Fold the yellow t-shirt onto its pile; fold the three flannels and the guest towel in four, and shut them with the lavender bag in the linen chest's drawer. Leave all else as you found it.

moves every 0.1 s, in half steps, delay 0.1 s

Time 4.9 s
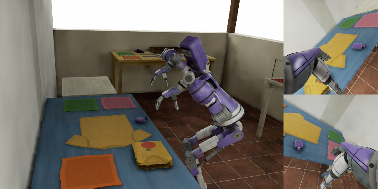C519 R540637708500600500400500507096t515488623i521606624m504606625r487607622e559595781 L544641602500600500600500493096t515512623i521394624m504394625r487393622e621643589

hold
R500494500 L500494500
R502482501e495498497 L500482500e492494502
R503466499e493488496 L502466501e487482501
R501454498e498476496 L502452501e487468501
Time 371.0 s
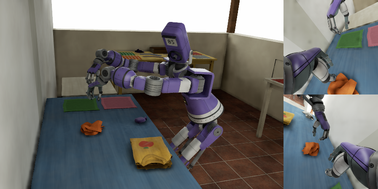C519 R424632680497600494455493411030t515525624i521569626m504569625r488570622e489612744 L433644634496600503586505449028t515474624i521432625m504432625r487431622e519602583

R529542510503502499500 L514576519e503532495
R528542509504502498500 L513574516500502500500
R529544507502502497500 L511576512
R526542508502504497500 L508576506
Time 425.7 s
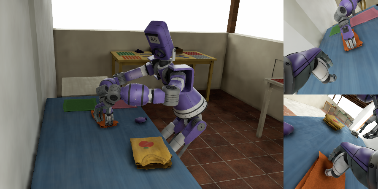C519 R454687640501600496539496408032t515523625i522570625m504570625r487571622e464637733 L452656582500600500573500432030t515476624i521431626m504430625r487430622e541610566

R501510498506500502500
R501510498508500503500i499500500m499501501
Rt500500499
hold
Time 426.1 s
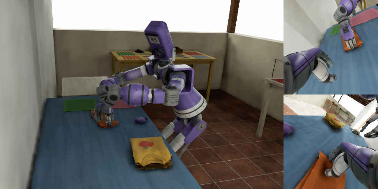C519 R454687640499600501539501408032t515523625i521570625m504570625r487571622e464636731 L452656582500600500573500432030t515476624i521431626m504430625r487430622e541610566

R499510502502500501500m500502501
hold
hold
R499510502501500498500m500503501
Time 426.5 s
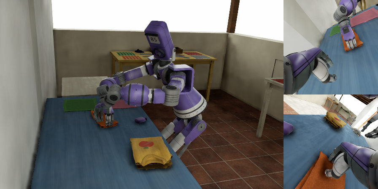C519 R454687640499600501539501408032t515523624i521570625m504570625r487571622e464636731 L452656582500600500573500432030t515476624i521431626m504430625r487430622e541610566

Rt500501500i500501500
hold
Rt500504500i500498500m500500501r500496500
Rt501510498i500494499m500497499r500495500
Rt501516496i500491498m500495499r500495500
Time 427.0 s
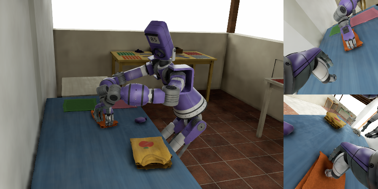C519 R454687640499600501539501408031t515524624i521570625m504570625r487569622e464636731 L452656582500600500573500432030t515476624i521431626m504430625r487430622e541610566

Rt501513497r500496500
Rt500504500i500497500r500497500
R501510503t500498501i500500501m500500501r500497500
R499510504t500498501i500499501m500500501
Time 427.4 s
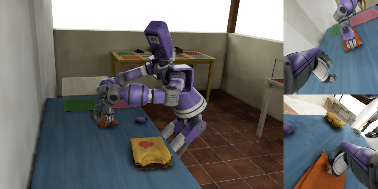C519 R454687640499600501539501408015t515534622i521564624m504565624r487564622e464636731 L452656582500600500573500432030t515476624i521431626m504430625r487430622e541610566

Rt500498501m500499501r500497500
R498512506t500500501i500499500
R498512506t500503499i500497499m500498500r500497500
R497512508t500505499i500496499m500497500
Rt501511497i500492498m500495499
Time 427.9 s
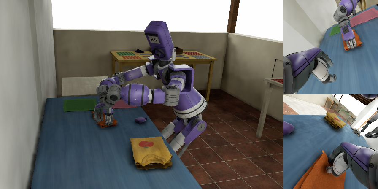C519 R454687640499600501539501408015t515534622i521564625m504564624r487561622e464636731 L452656582500600500573500432030t515476624i521431626m504430625r487430622e541610566

R497510508t502516495i500489497m500495499
Rt503521491i499485495m501493498r500499500
R498512506t503520491i499485495m501493498r500498500
R498512506m500492498
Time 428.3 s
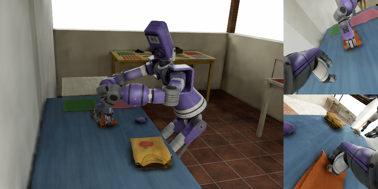C519 R454687641499600501539501408005t516541621i521560624m504561624r487559622e464636732 L452656582500600500573500432030t515476624i521431626m504430625r487430622e541610566

R497512508t503519492i499485495r500498500
R497512508m500492498
R497512508t503520491i500484494m501492497r500498500
R496512507i500483494m501491497r500498500
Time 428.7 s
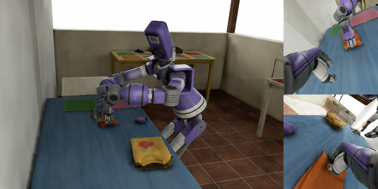C519 R454687641500600500539500408004t515542621i520560625m504560624r487557622e464636732 L452656582500600500573500432030t515476624i521431626m504430625r487430622e541610566

R497512508t503520491r500498500
R497510508
R497512508i499483494m500491497r500498500
R497512508t503521490i499482493
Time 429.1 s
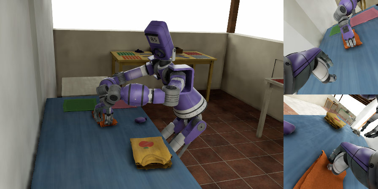C519 R453687642500600500539501408003t515541621i521560625m504560625r487556622e464636733 L452656582500600500573500432030t515476624i521431626m504430625r487430622e541610566

Rt503522490m500490496
hold
R497510505r500499500
Ri500482493
R497512505
Rm501490496
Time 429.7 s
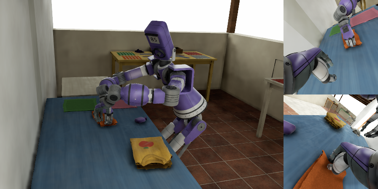C519 R453687642500600500539501408003t515541622i522559625m504559625r487554622e464636733 L452656582500600500573500432030t515476624i521431626m504430625r487430622e541610566

Rr500498499
Rt503523489
hold
R499510504
R498502506
R498494506500500500500i498482493
R496486507497500498500
R496482507493500496500m501489496
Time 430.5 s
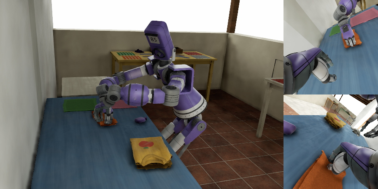C519 R453686643500600500539500408002t515541622i521558625m504559625r487553622e464636734 L452656582500600500573500432030t515476624i521431626m504430625r487430622e541610566

R494478508493500496500i500482493
R496478509491500496500r500499500
R495478511491500496500t504524489
R493480514491500496500i498482492m500489495r500498500
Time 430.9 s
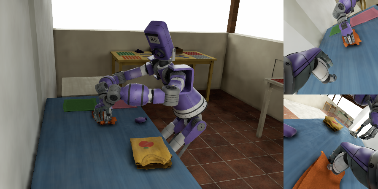C519 R452681644503600494539493408002t516541622i522557626m504558626r487553622e464636738 L452656582500600500573500432030t515476624i521431626m504430625r487430622e541610566

R492480516491500496500
R492482519489500495500t503525488
R493484517490500493500i501481492
R492486516492500494500
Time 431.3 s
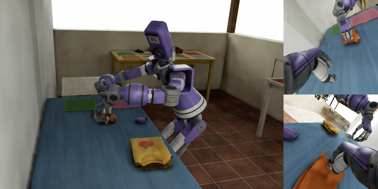C519 R451677648506599486538485409001t514542622i519558625m503558626r487551622e464637743 L452656582500600500573500432030t515476624i521431626m504430625r487430622e541610566

R493490514494500498500
R495494511496500499500m501489495
R498496506497500498500
hold
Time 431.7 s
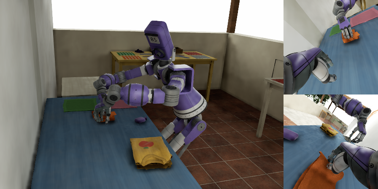C519 R449675650507598482538481410000t517542622i525557626m503557625r487551622e465637746 L452656582500600500573500432030t515476624i521431626m504430625r487430622e541610566

Rr500499500
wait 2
R498498503498500499500 L498500506
R494496508497500498500 L498500511
R492494516494500498500 L495500518
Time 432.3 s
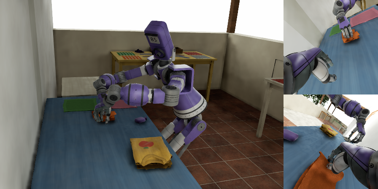C519 R449674651508598481538479410000t517542622i525557626m503557625r487550622e465638746 L452656583500600500573500432030t515476624i521431626m504430625r487430622e541610566

R491494521492500497500 L494500523
R489494524491500496500 L493500529
R488494526491500496500e506500523 L492500531e492492502
R487494527491500496500 L492500531
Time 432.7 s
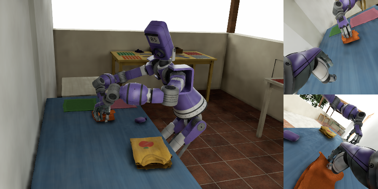C519 R447673655511596475537473411000t517542622i525557626m503557625r487550622e467639751 L451656588500600500573500432030t515476624i521431626m504430625r487430622e539609566

R488496526491500496500 L491500528
R488500528491500496500 L492502531
R488502528491498496500 L492500531
R488504528491498496500 L492500531
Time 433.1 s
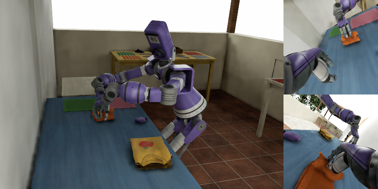C519 R445672660513594469536467413000t517542622i525558626m503557625r487550622e468640755 L449656593500600500573500432030t515476624i521431626m504430625r487430622e538609567

R489506527492500494500 L492500531
R487508527492500494500 L492500531
R487512527492500497500 L492500531
R487512527492500497500 L492500531
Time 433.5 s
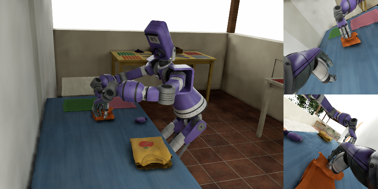C519 R443673665516592463536460416000t517542622i525558626m503557625r487550622e470642758 L447656600500600500573500432030t515476624i521431626m504430625r487430622e535609567

R488512528492500497500 L492500531
R489514527493500496500 L492500531
R489516524495500497500 L492500531
R489518524495500497500 L492500531e487492506
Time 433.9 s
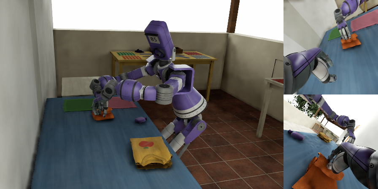C519 R440676672518589458534454418000t517542622i525558626m503557625r487550622e473645760 L446656607500600500573500432030t515476624i521431626m504430625r487430622e532609569

R490520522496500499500 L492500531
R491520521496500499500 L493498529
R491520518 L493500524
R494516513498500499500 L495500518
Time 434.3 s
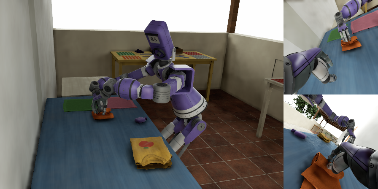C519 R438680676519587455534451420000t517542622i525558626m503557625r487550622e474647761 L444656613500600500573500432030t515476624i521431626m504430625r487430622e529608570

R496512509 L496500514
hold
R499502502
hold
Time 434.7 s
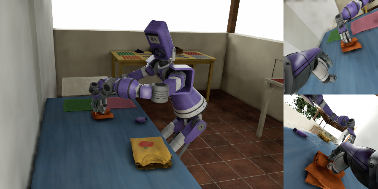C519 R437682678519587454534450420000t517542622i525558626m503557625r487550622e474647761 L443656616500600500573500432030t515476624i521431626m504430625r487430622e528608571

hold
Rt501521490i495483493m501491496r500501500
R500498500t499507497i497493497m501499498r500508501
Rt498490501i498505499m501508499r500515501
R499496502t499484502i499509499m501510500r501512500e497492505
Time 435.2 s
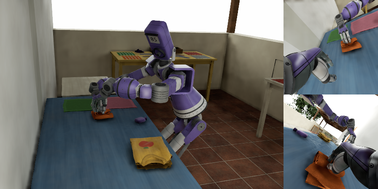C519 R437682678519587454534451420004t516541622i523560626m504559625r487558622e474647761 L443656616500600500573500432030t515476624i521431626m504430625r487430622e528608571

R499496502t499483502i498509499m501510500r501509499
R499496502i499506500m500505500r500505499
R500496500t500497500m500501500
R500496500t500501500i500500501
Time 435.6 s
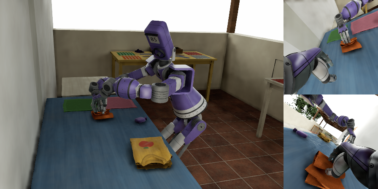C519 R437681678519587454534451420028t515525624i521568625m504568625r488567621e474646762 L443656616500600500573500432030t515476624i521431626m504430625r487430622e528608571

R500496500
R499496502i500499500
R499498502502500501500
R499500502
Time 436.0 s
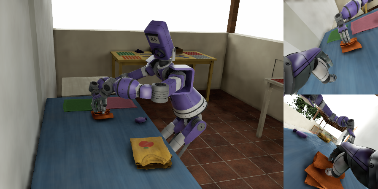C519 R437681679519587455534451420026t515526624i521567625m504568625r487568621e474645762 L443656616500600500573500432030t515476624i521431626m504430625r487430622e528608571

R499500502
R499500504502500501500
R499498504
R499500504503500499500
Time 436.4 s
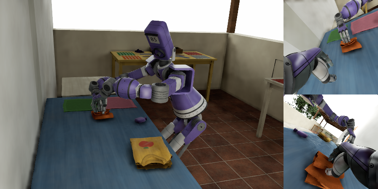C519 R437680679518588456534452419026t515526624i521567625m504568625r487568621e474645763 L443656616500600500573500432030t515476624i521431626m504430625r487430622e528608571

R497500505506500502500
R496502509513500506500
R494500513522502510500
R492500519528502512500
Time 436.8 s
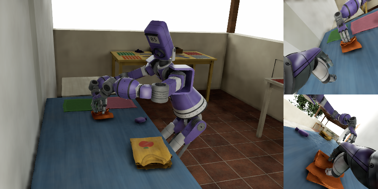C519 R436681681515592464535461415026t515526624i521567625m504568625r487568621e473643764 L443656616500600500573500432030t515476624i521431626m504430625r487430622e528608571

R490502522528502512500
R489502524527502511500
R487502527521502509500
R486502532513502506500
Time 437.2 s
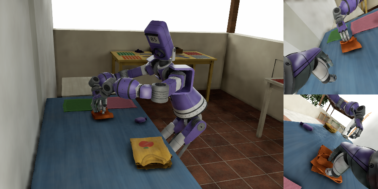C519 R433681686508598480536479409026t515526624i521567625m504568625r487568621e472639765 L443656616500600500573500432030t515476624i521431626m504430625r487430622e528608571

R486502536509504504500
R483502539508504503500e501484517
R485500533508504503500
R488500528506506502500 L500500500
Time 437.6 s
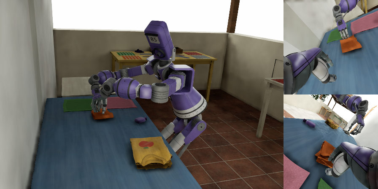C519 R430682695504599488534487407026t515526624i521567625m504567625r487568621e472635769 L443656616500600500573500432030t515476624i521431626m504430625r487430622e528608571

R492498519506506502500
R496496514506506502500
R499488509503508502500
R500482507503510502500
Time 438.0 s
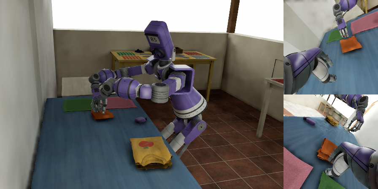C519 R429681698503600491530491405026t515526624i521567625m504567625r487568621e473633771 L443656616500600500573500432030t515476624i521431626m504430625r487430622e528608571

R503474507504512501500
R504468505503514499500
R504460505503514499500
R506456506502514501500
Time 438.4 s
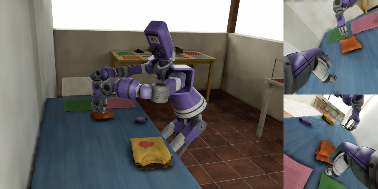C519 R429674700502600494520493402026t515526624i521567625m504567625r487568621e474630775 L443656616500600500573500432030t515476624i521431626m504430625r487430622e528608571

R507456504502514501500
R508460503502514501500
R506466502500512500500
R505474503500508500500
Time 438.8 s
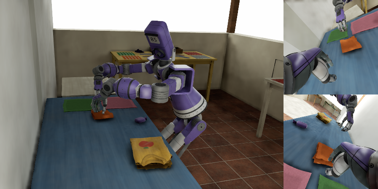C519 R431666701500600494511494401026t515526624i521567625m504567625r487568621e476627779 L443656616500600500573500432030t515476624i521431626m504430625r487430622e528608571

R502488501501504498500
hold
hold
R500500500
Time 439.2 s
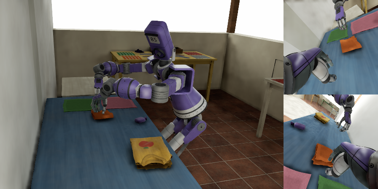C519 R431664701501600495509495401026t515526624i521567625m504567625r487568621e476626779 L443656616500600500573500432030t515476624i521431626m504430625r487430622e528608571

hold
B500498500
B501493500
B502488500
B503483500
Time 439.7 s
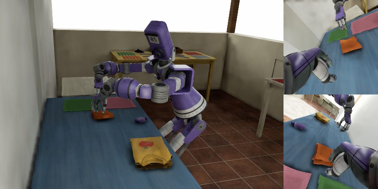C519 R430664703501600495509495401026t515526624i521567625m504567625r487568621e475626782 L442656618500600500573500432030t515476624i521431626m504430625r487430622e527608573

B503479500
B504474500
B505471500
B505468500
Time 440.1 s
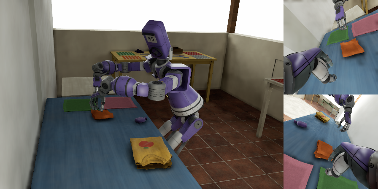C519 R426664713501600495509495401026t515526624i521567625m504567625r487568621e470626791 L438656628500600500573500432030t515476624i521431626m504430625r487430622e522608583

B505466500
B506464500
B506463500
B506462500
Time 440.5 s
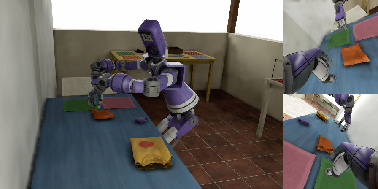C519 R419664727501600495509495401026t515526624i521567625m504567625r487568621e464626805 L432656642500600500573500432030t515476624i521431626m504430625r487430622e516608597

B506462500
B506463500
B506464500
B505466500
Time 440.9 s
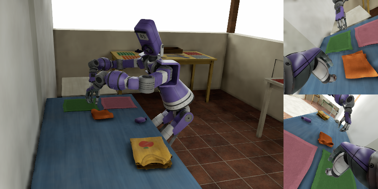C519 R413664742501600495509495401026t515526624i521567625m504567625r487568621e458626820 L425656657500600500573500432030t515476624i521431626m504430625r487430622e510608611

B505468500
B504472500
B504476500
B503480500
